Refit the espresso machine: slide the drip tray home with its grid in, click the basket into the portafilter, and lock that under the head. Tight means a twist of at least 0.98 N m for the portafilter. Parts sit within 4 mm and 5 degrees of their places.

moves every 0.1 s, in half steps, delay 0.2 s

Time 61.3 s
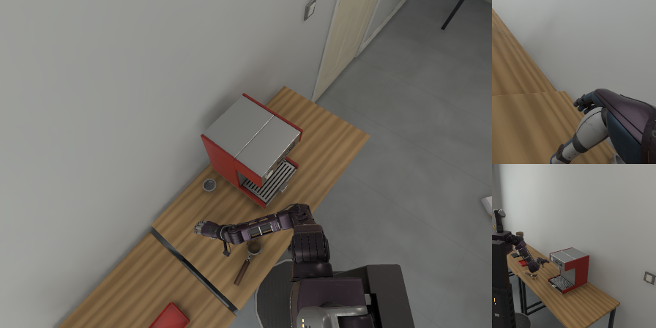C564 R432808313466594509411465529081t513492604i518587605m503587606r489587602l476585587e533763317

R494500585496536487500e466492511
R494502585493536487500e463492509
R494502585492536489500e459492510
R496502583490536490500e458490511
R496500583490536490500
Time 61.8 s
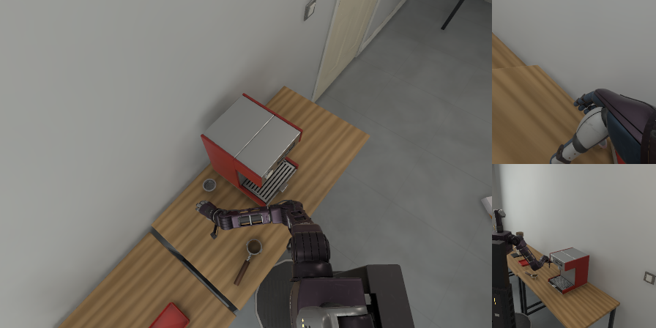C564 R431808336481597512423478559081t513491604i518587605m503588605r489587602l476586587e525761320

R497500585490536490500
R496502586492536492500
R496502583492536492500
R497500579490534493500
R499500564492528494500
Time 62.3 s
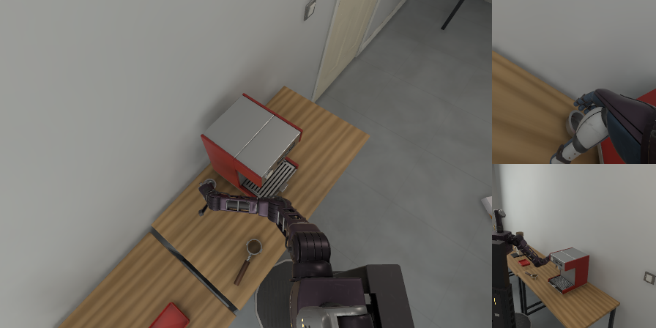C564 R430809359494600506445491583081t513491604i518587605m503588605r489587602l476586587e512758322

R500500545494520494500
R500498525499512496500
hold
R501498499
hold
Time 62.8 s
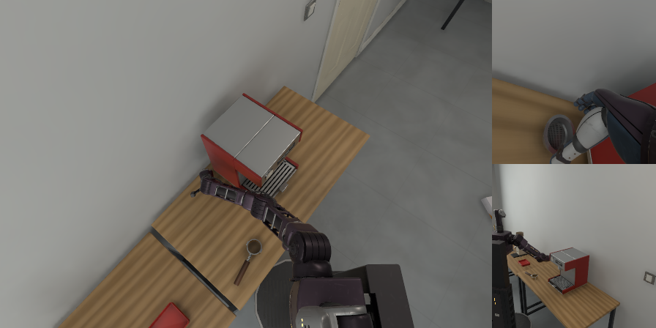C564 R429810374500600500466500594081t513491604i518587605m503588605r489587602l476586587e498751323

R501498499
hold
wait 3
R503496497
hold
hold
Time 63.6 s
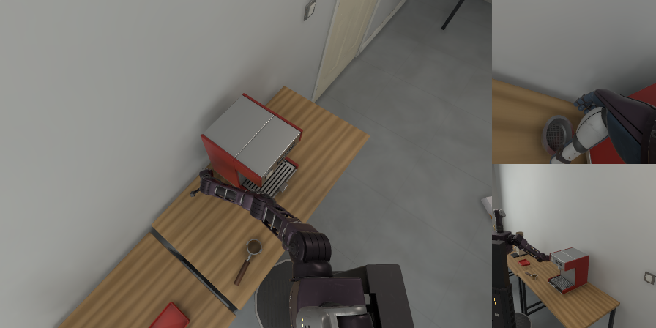C564 R429810375500600500466500594081t513491604i518587605m503588605r489587602l476586587e498751323

hold
R501514499499500501500
R501530499
R501538496
R501538496
R500530497
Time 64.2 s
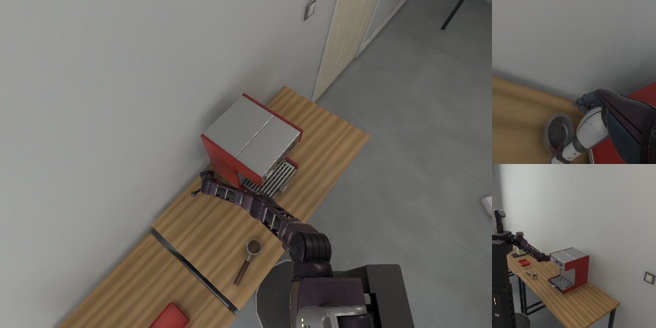C564 R430813375500600500466500594081t513491604i518587605m503588605r489587602l476586587e497751323

R501520499
R501510499
hold
hold
hold
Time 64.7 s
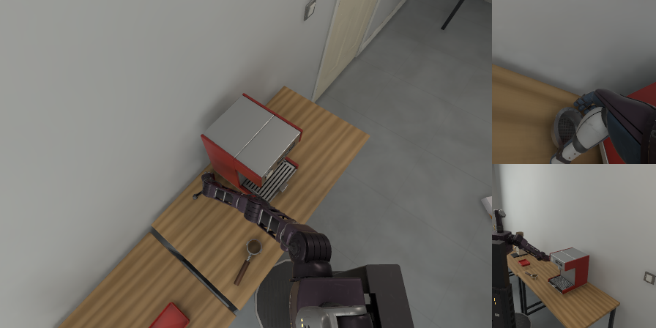C564 R430821375500600500466500594081t513491604i518587605m503588605r489587602l476586587e492750320

Rt500514501i500485501m500488500r500489500l500493504
hold
Rt500512500i500487500m500489500r500489500
Rt500501500i500501500m500498500r500494500l501494502
Rt500505501i499499500m500501500
Rt500514501i499495501m500499500
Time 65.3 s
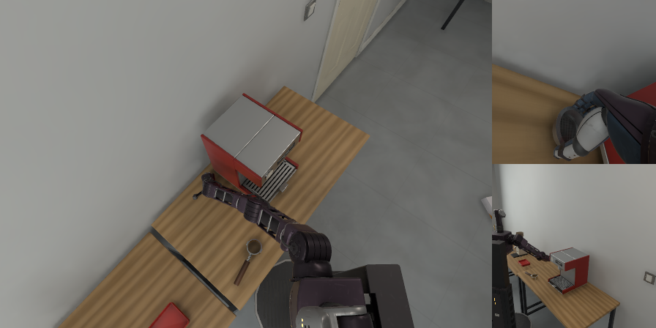C564 R430821375500600500466500594062t513501604i518575605m503577605r489576603l476579590e492750320

Rt500519500i499490500m500497499
Rm500496500r501498500
R501490499t500517499i500488500m500494500r501497500l500497501
R503474497i500488500
R503456497
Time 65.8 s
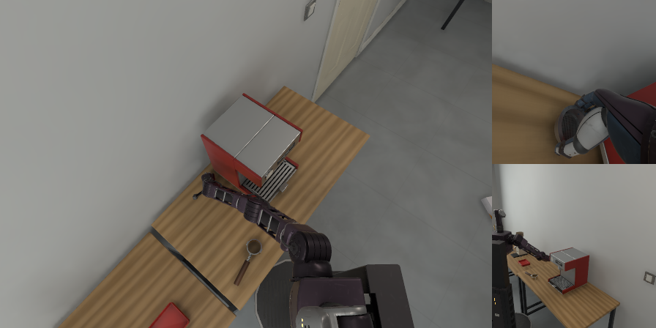C564 R430821375500600500466500594058t513505605i517575605m503576605r489575603l477575591e492750320

R503444497t500518499
R503442497i499490500
R503450497
R500466497
R500484497
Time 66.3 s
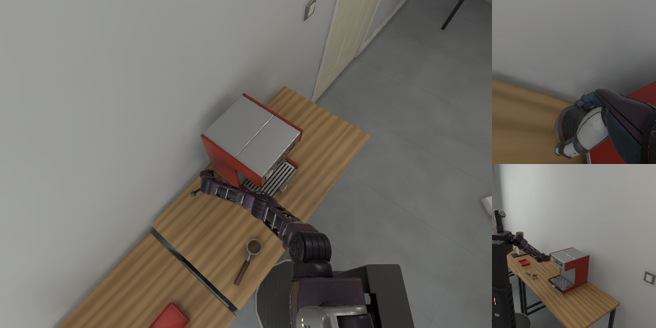C564 R430808374500600500466500594058t513504605i518574605m503575605r489574603l477573592e499752323

hold
hold
hold
R499498479501492499500
R497498455501482499500e524510501
R496498431500474497500
